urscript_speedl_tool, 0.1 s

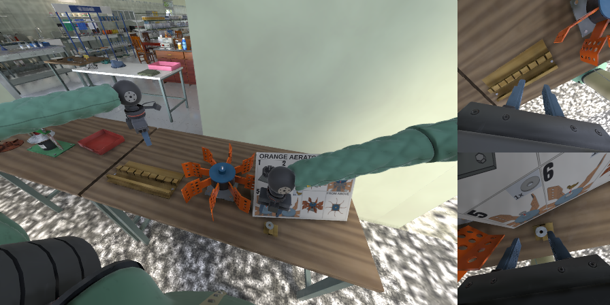R 168 600 310, -1 100 0, 96 1 -29, 55. L -363 414 550, 0 100 -1, 48 -1 -88, 36. Base. Camera 697, 0 66 75, 100 0 0

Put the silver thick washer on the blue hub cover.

speedl(in_tool([-0.038, 0.026, 0.081, 0.00, 0.00, 0.00]), a=5) # right
rq_move(128) # right
speedl(in_tool([0.000, 0.000, 0.000, 0.00, 0.00, 0.00]), a=5) # left
rq_move(171) # left
set_base([0.000, 0.000, 0.00])
